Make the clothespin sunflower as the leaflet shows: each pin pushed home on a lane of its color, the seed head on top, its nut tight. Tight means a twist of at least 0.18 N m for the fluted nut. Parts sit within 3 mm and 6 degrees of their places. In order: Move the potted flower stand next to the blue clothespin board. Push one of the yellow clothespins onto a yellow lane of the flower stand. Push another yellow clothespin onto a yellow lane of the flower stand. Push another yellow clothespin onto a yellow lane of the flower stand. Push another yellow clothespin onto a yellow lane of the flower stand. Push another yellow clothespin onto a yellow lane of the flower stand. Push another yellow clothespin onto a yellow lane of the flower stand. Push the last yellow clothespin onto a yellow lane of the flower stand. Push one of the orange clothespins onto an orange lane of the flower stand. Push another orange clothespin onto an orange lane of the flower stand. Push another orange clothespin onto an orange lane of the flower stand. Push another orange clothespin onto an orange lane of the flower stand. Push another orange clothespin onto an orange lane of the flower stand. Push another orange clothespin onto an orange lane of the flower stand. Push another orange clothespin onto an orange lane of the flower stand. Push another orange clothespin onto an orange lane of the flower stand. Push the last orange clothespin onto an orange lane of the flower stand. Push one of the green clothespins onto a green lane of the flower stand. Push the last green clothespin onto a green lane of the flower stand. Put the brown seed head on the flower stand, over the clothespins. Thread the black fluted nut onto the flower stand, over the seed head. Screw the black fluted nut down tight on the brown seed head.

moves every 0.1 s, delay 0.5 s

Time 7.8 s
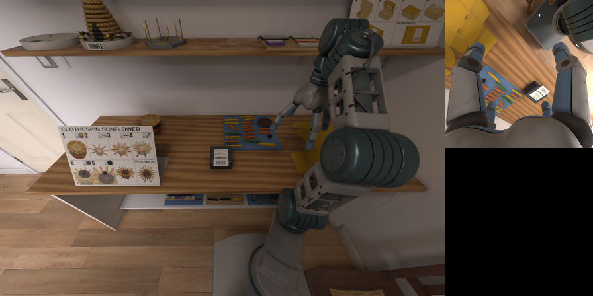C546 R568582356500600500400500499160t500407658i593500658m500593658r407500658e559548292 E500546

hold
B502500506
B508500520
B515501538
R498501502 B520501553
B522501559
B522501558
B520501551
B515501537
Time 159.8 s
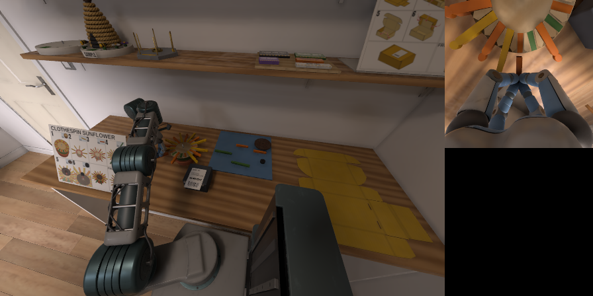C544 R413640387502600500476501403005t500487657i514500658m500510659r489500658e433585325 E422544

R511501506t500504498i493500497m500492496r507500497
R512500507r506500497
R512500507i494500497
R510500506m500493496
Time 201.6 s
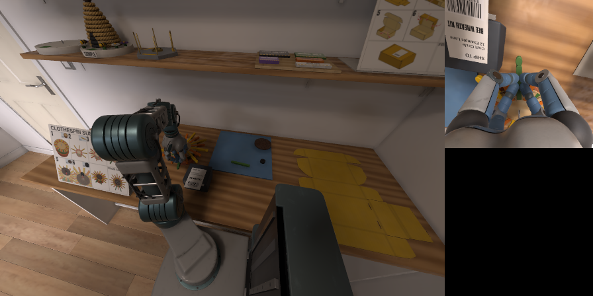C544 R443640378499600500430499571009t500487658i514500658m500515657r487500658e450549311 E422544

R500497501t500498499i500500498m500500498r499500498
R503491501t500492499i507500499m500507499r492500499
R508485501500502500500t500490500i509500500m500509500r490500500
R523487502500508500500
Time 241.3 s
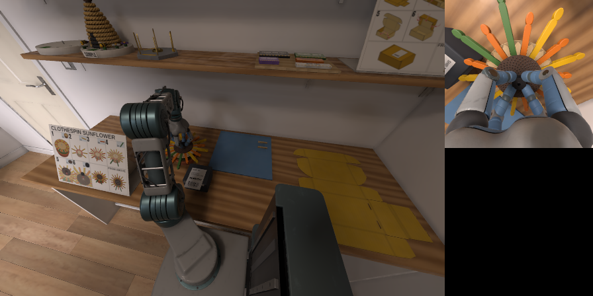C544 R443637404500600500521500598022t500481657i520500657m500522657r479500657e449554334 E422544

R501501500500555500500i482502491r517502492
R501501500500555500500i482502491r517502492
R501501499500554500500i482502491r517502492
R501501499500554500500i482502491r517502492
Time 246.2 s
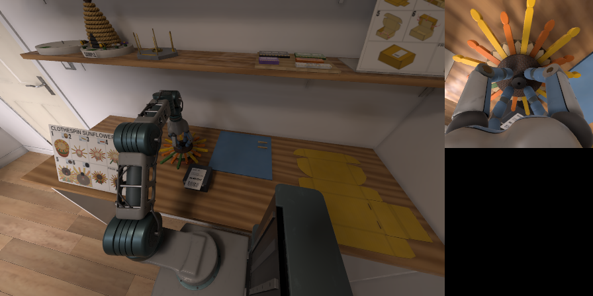C544 R443637404500600500598500481038t500471657i528500657m500528657r471500657e439568332 E422544

R500501498500445500500
R501500501500446500500
R501500501499446500500
R499499500500445499500
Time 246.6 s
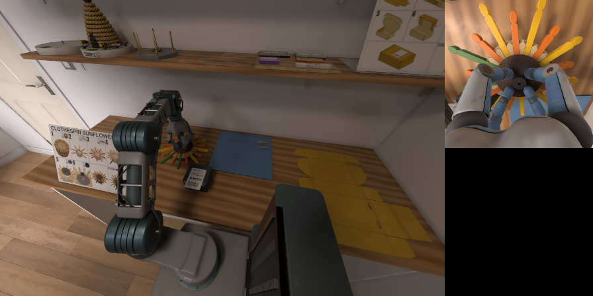C544 R443637404500600500581500559037t500472657i528500657m500528657r471500657e440567331 E422544

R499500500500445500500
R500500499500446500500e501498500
R501500500500446500500
R499500500500445500500
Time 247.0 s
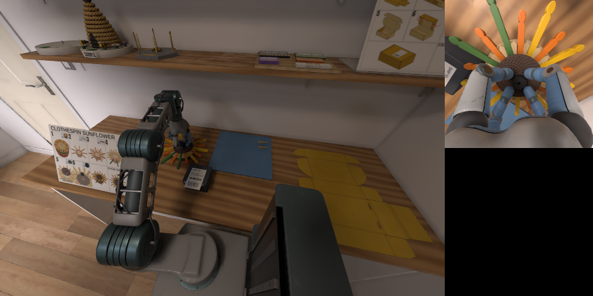C544 R443637404500600500512500599037t500472657i528500657m500528657r472500657e440574331 E422544

R499499500500445500500
R500499500500446500500e498502500
R500499500500446500500
R500500500500446500500e498505500
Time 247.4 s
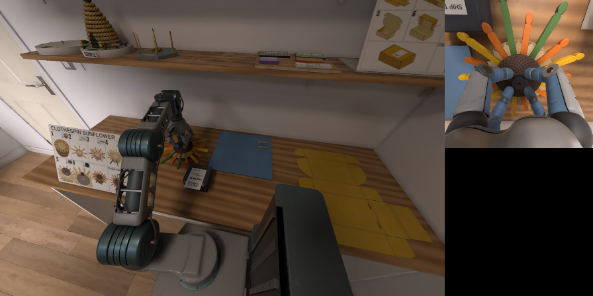C544 R443637404500600500436500577037t500472657i528500657m500528657r472500657e440574331 E422544

R500501500500445500500
R499500500501445500500
R500499500501446500500e509514502
R501499499500446500500
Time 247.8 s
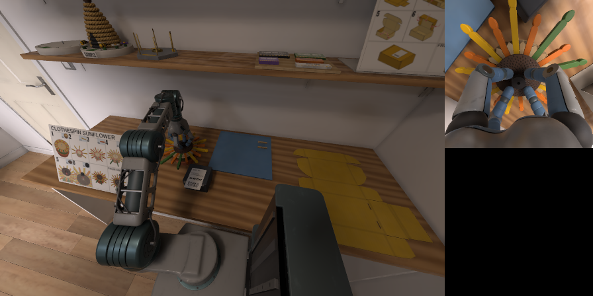C544 R443637404500600500400500505037t500472657i528500657m500528657r472500657e440575332 E422544

R501501500500445500500
R500501500500449500500
R500500500500469501500
R501500500499489501500
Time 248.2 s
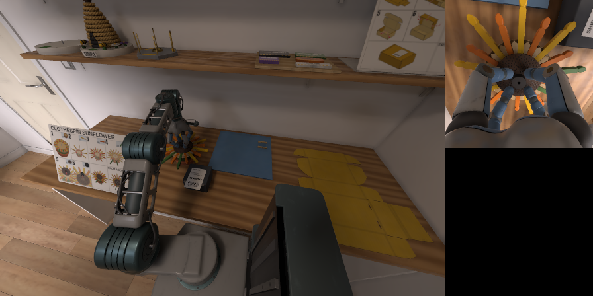C544 R443636404500600500428500431037t500472657i528500657m500528657r472500657e440578332 E422544

hold
hold
Rt500504500i495500500m500496500r504500500
hold
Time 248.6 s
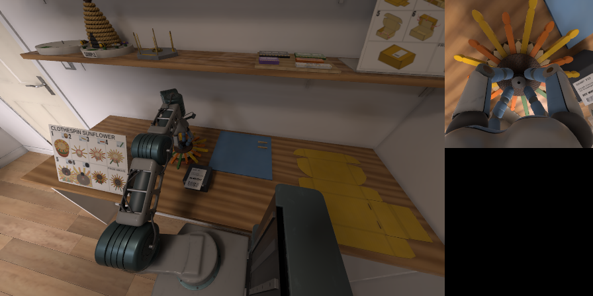C544 R443636404501600500496500400037t500472657i528500657m500528657r472500657e444581335 E422544

Rt500504500i495500500m500496500r504500500
Rt500504500i495500500m500495500r504500500
Rt500504500i495500500r504500500
Rt500504500i495500500m500495500r504500500
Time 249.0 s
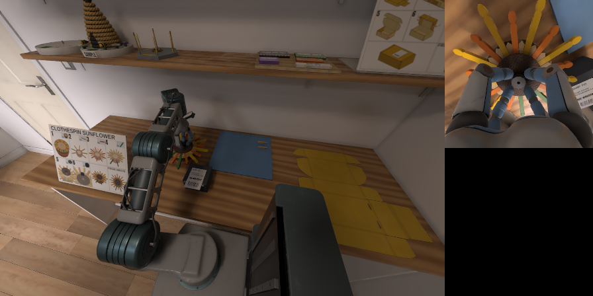C544 R443636404500600499500499400037t500472657i528500657m500528657r472500657e445580336 E422544

Rt500499500i500500499m500500501r502500500
Rt500504498i493500496m500493497r506500497
Rt500508496i486500493m500487493r513500494
Rt500510495i483500492m500484491r515500492
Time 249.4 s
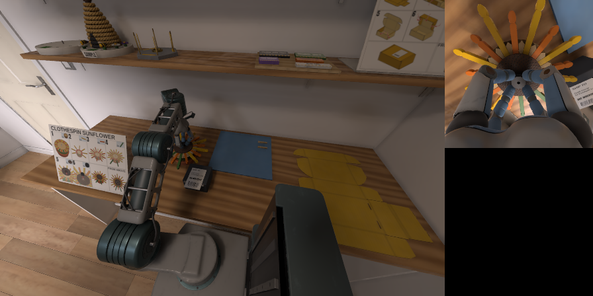C544 R443636404500600499499499400027t500477657i522500658m500523657r476500657e445580335 E422544

R500500500501504500500t500508497i487500494m500488494r511500495
R499500500501522500500t500507497r511500495
R499499500500542500500
R500499500500552500500t500508497i487500494m500488494r512500495
R500499500500554500500t500509496i485500493m500486493r514500493
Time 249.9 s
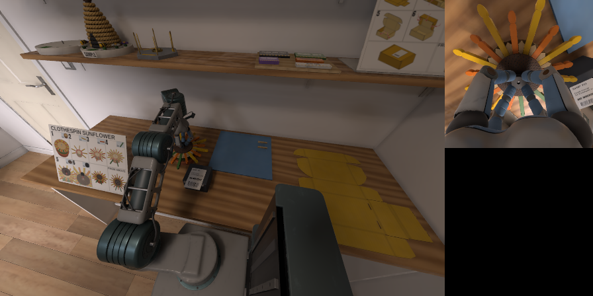C544 R443637404500600499499499400023t500478657i521500657m500520657r478500657e445580335 E422544

R500499500500554500500t500510495i483500492m500484492r516500492
R500500500500553499500t500511495i482500491m500483491
R500499500500553499500t500510495
R500499500500553500500
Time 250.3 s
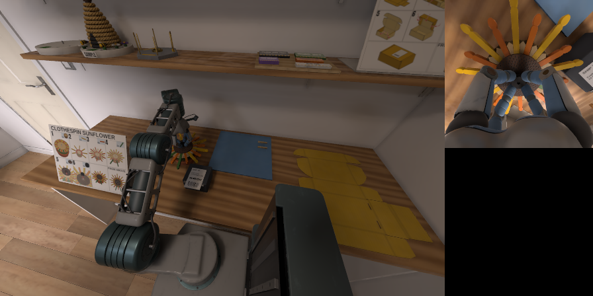C544 R443637404500600500459500409023t500479657i520500657m500520657r479500657e444580334 E422544

R500499500500553500500
R500499500500553500500
R500499500500553500500
R500499500500553500500
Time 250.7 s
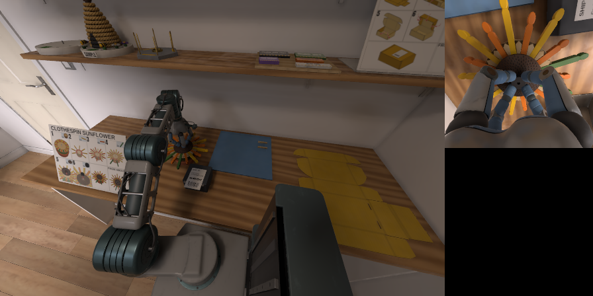C544 R443637404500600500406500467022t500479656i520500657m500520657r479500657e441580332 E422544

R501499500500553500500e504491498
R501499500500553500500
R501499499500555500500
R500499499500554500500
